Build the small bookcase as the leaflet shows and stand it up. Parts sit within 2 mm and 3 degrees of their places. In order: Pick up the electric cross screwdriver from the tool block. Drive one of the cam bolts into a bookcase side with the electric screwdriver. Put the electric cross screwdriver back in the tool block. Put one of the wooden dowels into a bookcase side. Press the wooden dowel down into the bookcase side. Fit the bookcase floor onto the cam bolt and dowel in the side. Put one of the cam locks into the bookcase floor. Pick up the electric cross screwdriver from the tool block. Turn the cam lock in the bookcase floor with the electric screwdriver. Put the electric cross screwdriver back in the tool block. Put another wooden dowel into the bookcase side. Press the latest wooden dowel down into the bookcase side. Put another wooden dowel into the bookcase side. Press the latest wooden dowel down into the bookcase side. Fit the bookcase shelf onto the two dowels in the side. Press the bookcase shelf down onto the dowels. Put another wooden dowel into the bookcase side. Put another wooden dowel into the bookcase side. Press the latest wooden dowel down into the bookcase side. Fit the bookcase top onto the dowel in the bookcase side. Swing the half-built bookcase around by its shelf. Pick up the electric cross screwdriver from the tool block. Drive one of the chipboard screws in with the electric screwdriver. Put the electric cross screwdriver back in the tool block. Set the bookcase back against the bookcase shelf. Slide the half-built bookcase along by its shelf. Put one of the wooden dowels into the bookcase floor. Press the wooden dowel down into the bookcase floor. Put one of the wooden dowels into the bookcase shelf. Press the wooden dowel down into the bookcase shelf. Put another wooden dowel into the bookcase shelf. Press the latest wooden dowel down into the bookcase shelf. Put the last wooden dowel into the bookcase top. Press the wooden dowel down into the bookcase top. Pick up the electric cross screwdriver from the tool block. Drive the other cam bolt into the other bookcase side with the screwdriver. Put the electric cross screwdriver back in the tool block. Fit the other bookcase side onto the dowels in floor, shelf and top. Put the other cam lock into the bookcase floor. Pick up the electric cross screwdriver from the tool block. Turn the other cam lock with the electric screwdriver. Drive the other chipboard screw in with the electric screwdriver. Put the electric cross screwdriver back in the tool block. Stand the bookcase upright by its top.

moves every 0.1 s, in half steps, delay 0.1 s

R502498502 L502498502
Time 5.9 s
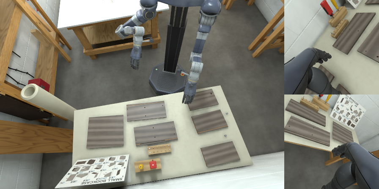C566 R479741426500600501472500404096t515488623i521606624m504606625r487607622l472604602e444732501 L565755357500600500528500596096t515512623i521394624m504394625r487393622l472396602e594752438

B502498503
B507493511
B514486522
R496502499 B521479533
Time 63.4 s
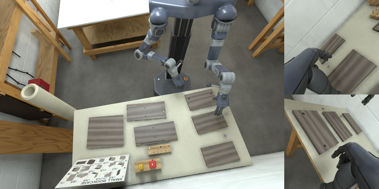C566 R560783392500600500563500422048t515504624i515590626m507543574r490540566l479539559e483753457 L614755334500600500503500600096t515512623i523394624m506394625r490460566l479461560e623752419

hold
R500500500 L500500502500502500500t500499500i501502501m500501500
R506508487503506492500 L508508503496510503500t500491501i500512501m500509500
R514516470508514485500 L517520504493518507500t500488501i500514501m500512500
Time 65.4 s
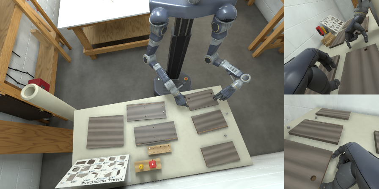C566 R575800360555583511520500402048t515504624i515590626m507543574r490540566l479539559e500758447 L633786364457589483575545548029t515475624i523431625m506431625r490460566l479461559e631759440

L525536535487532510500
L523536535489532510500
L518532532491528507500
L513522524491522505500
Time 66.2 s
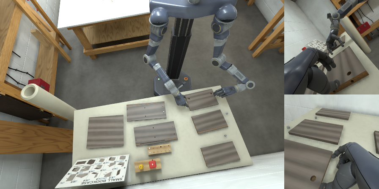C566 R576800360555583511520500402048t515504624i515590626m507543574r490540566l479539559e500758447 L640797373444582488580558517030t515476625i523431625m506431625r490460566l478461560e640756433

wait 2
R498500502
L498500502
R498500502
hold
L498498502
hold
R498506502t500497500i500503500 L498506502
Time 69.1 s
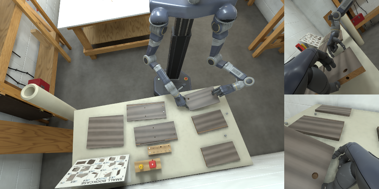C566 R576806360555583511520500402047t512505624i513588626m507544566r490541559l478541553e501758446 L632783371461592492590540519033t514478625i523431625m506431625r490460566l478461560e633758437

R501500504t503499500i502501500m500500503l501499502 L457442496504500485500t502485497
R501500504i502502500m500500503r500500503l501499502 L453444494504500483500
R501498504t503499500r500500502l501500502 L449446493504502483500t502486497
R501498504m500500502 L447448493504502485500
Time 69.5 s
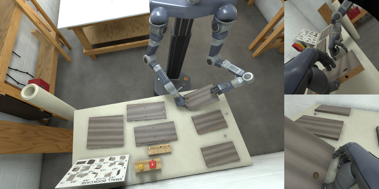C566 R575806360555583512520501402047t513504624i514589626m507544570r490541562l479540556e500758446 L625771370474596494594527520031t514476624i523431625m506431625r490460566l478461560e632758435

R501498504r500500501l500500501 L444450491504500485500
R501498504 L440454492504500485500t503486498
Rm500500501 L438458492504502485500
R503498506r500500501l500500501 L436462490504502483500
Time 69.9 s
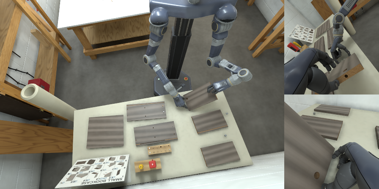C566 R574806359555583512520501402048t512503624i514589626m507544571r490541563l479540557e500758446 L615760368486599497597514520030t514476624i523431625m506431625r490460566l478461560e631756429

R503498506t503499500 L432466489504500483500
R503498504 L430472489504500485500t504487497e502484467
R503498504 L430476489504502485500e511482464
R498496502 L430480489504502485500e515478460
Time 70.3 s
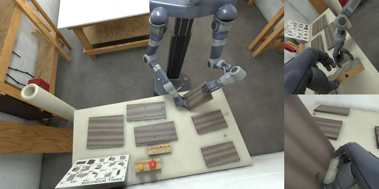C566 R574806360555583511520500402049t513503624i514591625m507544572r490541564l478540558e500758447 L602752365500600500598500520028t515474624i523431625m506431625r490460566l478461560e631752420

R492488501 L428484489504500485500e513474458
R482478498 L428490489504500487500t503491498e512468456
R473474497t501499500i500502500m500500502r500500502l500500501 L430494491504500487500e510466456
R469474496 L436500492504500487500t502494499e507466459
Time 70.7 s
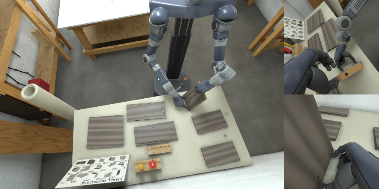C566 R571803359555583511520500402050t515503624i515591626m507544572r490541564l478540558e500758448 L588747362513599502597487520025t515471623i523431625m506431625r490460566l478461560e634744409

R471474494t500499500i500501500r500499501 L442504492503500490500t503495499e497470464
R475478495 L449506493503500492500t503497500e486476472
R482482498 L459508495503500492500t503498500
R486484498 L469508498501500494500t503499501
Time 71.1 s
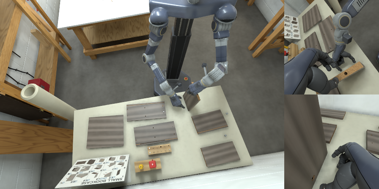C566 R565798358555583511520500402051t515502624i515592626m507544574r490540566l478540559e498758449 L577745360522597504595477519024t515470623i523431625m506431625r490460566l478461560e631737401

R488488500e487496496 L476510499501500496500t503500501
R492492499 L484510500t503501501
Lt503500500
R500498502 Lt503500500
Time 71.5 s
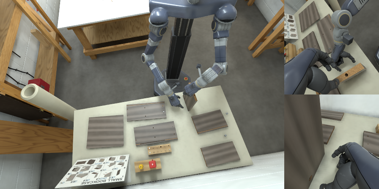C566 R563796357555583511520500402051t515502624i515592626m507544574r490540566l478540559e496757448 L572745359526597505595474519028t515474625i523431625m506431625r490460566l478461560e629736399

L503508504
hold
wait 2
R502498502
hold
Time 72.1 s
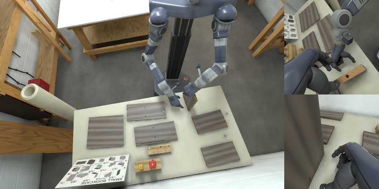C566 R563796358555583512520500402051t515502624i515592626m507544574r490540566l478540559e496757448 L572746359526597505595474519031t515476625i523431625m506431625r490460566l478461560e629736399

hold
R500500500
hold
L501506504t503497499
L499502504
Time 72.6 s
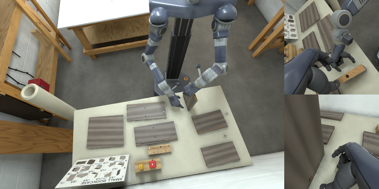C566 R563796357555583512520500402051t515502624i515592626m507544574r490540566l478540559e496757448 L572746359526597505595474519031t515476625i523431625m506431625r490460566l478461560e629736399

L498494502
L502488500499500508500
L507484495496500519500t499501500
L519486493494498527500
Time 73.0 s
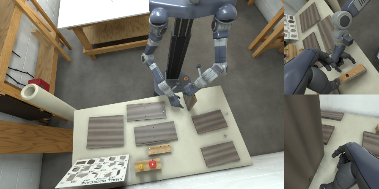C566 R563796357555583512520500402051t515502624i515592626m507544574r490540566l478540559e496757448 L572744359522598505596478519028t518473624i523431625m506431625r490460566l478461560e630737400

L531490490494498529500t498502501
L533498490495500525500
L529504488496500517500
L515518492497500508500t499500500
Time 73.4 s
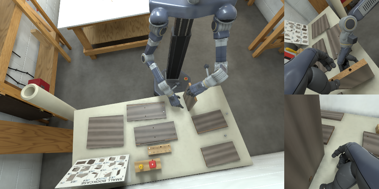C566 R563796357555583512520500402051t515502624i515592626m507544574r490540566l478540559e496757448 L577743356502600501598498520030t516476625i523431625m506431625r490460566l478461560e634742406

L504532497
L500540502
L500538502
L501530504
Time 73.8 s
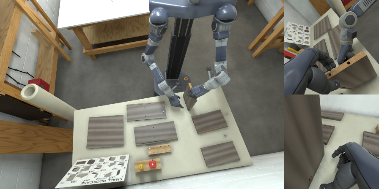C566 R563796357555583512520500402051t515502624i515592626m507544574r490540566l478540559e496757448 L578750355500600500598500520030t515475624i523431625m506431625r490460566l478461560e635745410

L501520504
L500510502
hold
hold
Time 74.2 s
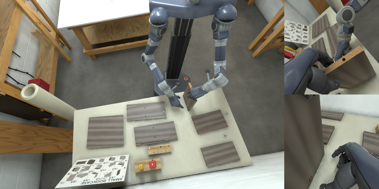C566 R563796357555583512520500402051t515502624i515592626m507544574r490540566l478540559e496757448 L579754355500600500598500520030t515475624i523431625m506431625r490460566l478461560e634746412

Lt500496500i500503500m500503500
Lt500495500i500504500m500504500
Lt500495500i500504500m500504500
Lt500495500i500504500m500505500
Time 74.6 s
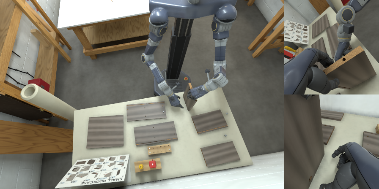C566 R563796357555583512520500402051t515502624i515592626m507544574r490540566l478540559e496757448 L578754355500600500598500520022t515471624i523434625m506434625r490460566l478461560e634746412

Lt500496500i500504500m500504500
Lt500496500i500504500m500505500
Lt500495500i500505500m500505500
Lt500495500i500505500m500505500
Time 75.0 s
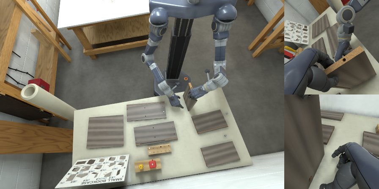C566 R563796357555583512520500402051t515502624i515592626m507544574r490540566l478540559e496757448 L578754355500600500598500520013t515467625i524439625m506439625r490460566l478461560e634746412

Lt500500499i500505500m500499500
Lt502481493i499508497m500508496r500500499l501500499
Lt505461480i497517492m499518490r500500497l501500497
Lt508449466i495525487m499525485
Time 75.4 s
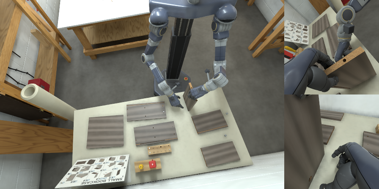C566 R563796357555583512520500402051t515502624i515592626m507544574r490540566l478540559e496757448 L578754355500600500598500520009t515465624i524441625m506441625r490460565l479461559e634746412

Li495525487m499525485r500500497l501500497
Li495526487r500500497l500500498
Lt508452467l500500498
Li495526486r500500497l500500498
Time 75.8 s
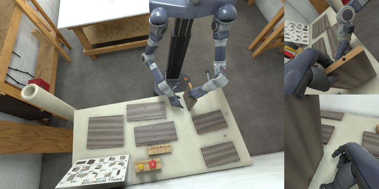C566 R563796357555583512520500402051t515502624i515592626m507544574r490540566l478540559e496757448 L579754355500600500598500520008t515464624i524441625m506441625r490460561l479461555e634746412

hold
Lr500499497l500499498
hold
hold
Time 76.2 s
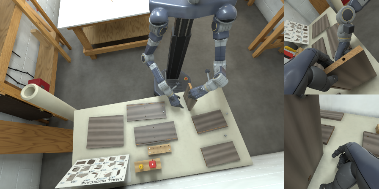C566 R563796357555583512520500402051t515502624i515592626m507544574r490540566l478540559e496757448 L579754355500600500598500520008t515464624i524441625m506441625r490459558l478460553e634746412

L501498504r500499498l500499498
hold
hold
R497472508495504509500 L506474503500496500500t508452468i495527486r499499499l500499499
R492444513490508517500 L514454500500492500500
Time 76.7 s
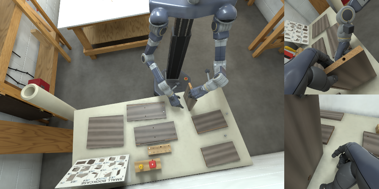C566 R563794358553584510519499402051t515502624i515592626m507544574r490540566l478540559e497758449 L579752355500600500598500521008t515464624i524441625m506441625r490458556l478458551e635746411

R488422516485512524500 L530460496498480502500
R486410518483516526500 L544478496496470503500
R484406518484518528500 L552488495496464503500
R484406518484516528500e489494475 L550492493496464503500
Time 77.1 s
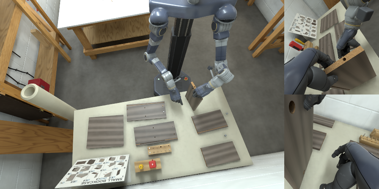C566 R559776360536593494509491401051t515502624i515592626m507544574r490540566l478540559e502759454 L587747354499600498591502540008t515464624i524441625m506441625r490458556l478458551e637747414

R482406517484514528500 L547494492494464503500
R482408517484516528500 L547494492494464503500
R484408516484516528500 L550492493495464505500
R488410518484514528500 L550492495495464505500
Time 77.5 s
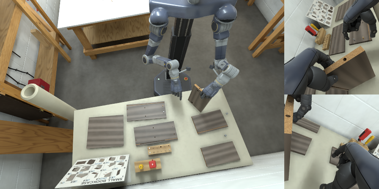C566 R555756363514597479500479402051t515502624i515592626m507544574r490540566l478540559e498756442 L598746351497600493577507564008t515464624i524441625m506441625r490458556l478458551e638751420

R490426515487512524500e488466411 L550492495495464505500
R491444511490510519500 L550494493495466505500
R495468507 L548494494493466505500
L548492494493464505500
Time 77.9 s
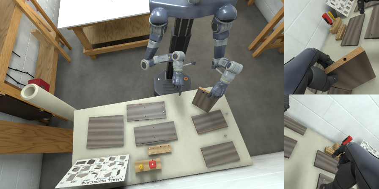C566 R552743365499596471496471404051t515502624i515592626m507544574r490540566l478540559e496751427 L609745349496599488557513581008t515464624i524441625m506441625r490458556l478458551e638754426

L548492496493464505500
R498500502 L546494496493466505500
L548492494491466505500
L548492494491466505500
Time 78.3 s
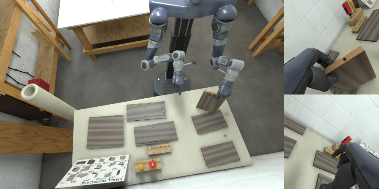C566 R552743365499596472497472404051t515502624i515592626m507544574r490540566l478540559e496751427 L620744347496598481533520592008t515464624i524441625m506441625r490458556l478458551e637756431

L548494496491466505500
R500500502498500500500 L546494496490466503500
L538494497490472503500
L528494498492480503500
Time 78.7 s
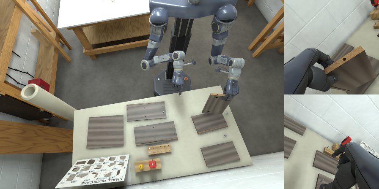C566 R552743365499596471497471404051t515502624i515592626m507544574r490540566l478540559e496751427 L630743345498596473509527596008t515464624i524441625m506441625r490458556l478458551e635758436

L514496500496488503500
hold
L498496502498500500500
hold
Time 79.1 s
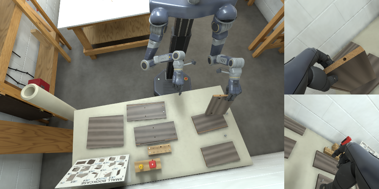C566 R552743364499596471497471404051t515502624i515592626m507544574r490540566l478540559e496751427 L632743345499596472504528596008t515464624i524441625m506441625r490458556l478458551e634758437

hold
hold
hold
R499498504
hold
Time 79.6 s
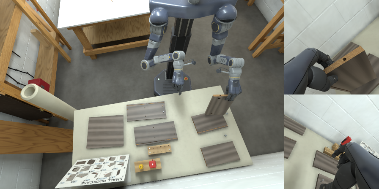C566 R552743365499596471497471404051t515502624i515592626m507544574r490540566l478540559e496751427 L632743345499596471504529596008t515464624i524441625m506441625r490458556l478458551e634758437

hold
hold
B500499501
B499495503
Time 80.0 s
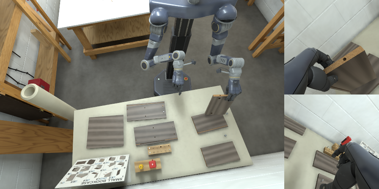C566 R552743365499596471497471404051t515502624i515592626m507544574r490540566l478540559e496751427 L632743345499596471504529596008t515464624i524441625m506441625r490458556l478458551e634758437

B498489506
B496482509
B495476513
Lt508453468i494528485r500499500 B495471516
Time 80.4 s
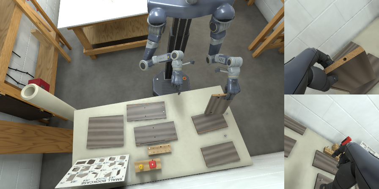C566 R549743366500596471499471404051t515502624i515592626m507544574r490540566l478540559e491751427 L629743348499596471501529596008t515464624i524441625m506441625r490458556l478458551e628758440

B494466519
B493461521
B492456524
B492451527
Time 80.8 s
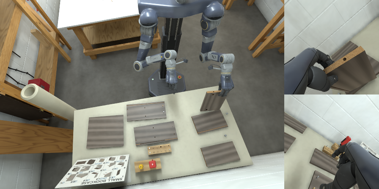C566 R539743368502596471505471404051t515502624i515592626m507544574r490540566l478540559e477751425 L620743355501596471495529596008t515464624i524441625m506441625r490457556l478458551e614758447

R494498503 B491447529
B490443531
B490440533
B490437535
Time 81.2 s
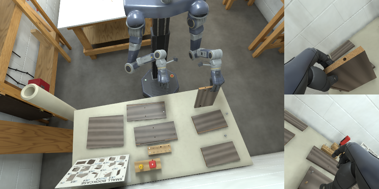C566 R525743370504596471514471405051t515502624i515592626m507544574r490540566l478540559e458751421 L606743365504596472486529595008t515464624i524441625m506441625r490457556l478458551e592758456

B489434537
B489432538
B489430538
B489429539
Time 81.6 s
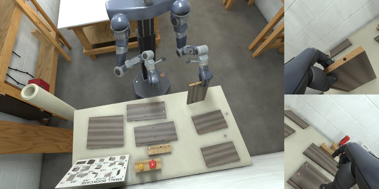C566 R508743370508596472525471408051t515502624i515592626m507544574r490540566l478540559e436751413 L589743375507596472475529592008t515464624i524441625m506441625r490457556l478458551e564758463

B488428539
B488428540
B488429539
B489430539
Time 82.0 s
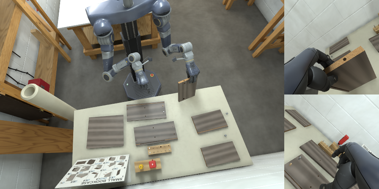C566 R489743369511596473536471411051t515502624i515592626m507544574r490540566l478540559e413751403 L570743383511596473464529589008t515464624i524441625m506441625r490457556l478458551e534758468

B489431538
B489432538
B489434536
B490437535
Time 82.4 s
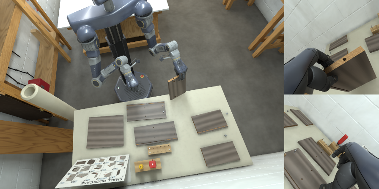C566 R472743365514596475546471416051t515502624i515592626m507544574r490540566l478540559e392751390 L551743389514596475454529584008t515464624i524441625m506441625r490457556l478458551e506758469

B490440533
R500500502 B490444531
B491448529
B492452526
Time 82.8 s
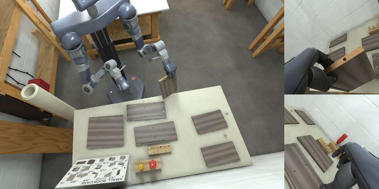C566 R458743361517596476554471421051t515502624i515592626m507544574r490540566l478540559e377751378 L534743392516596476446529579008t515464624i524441625m506441625r490457556l478458551e482758467

B492457524
B493462521
B494467518
B495472515
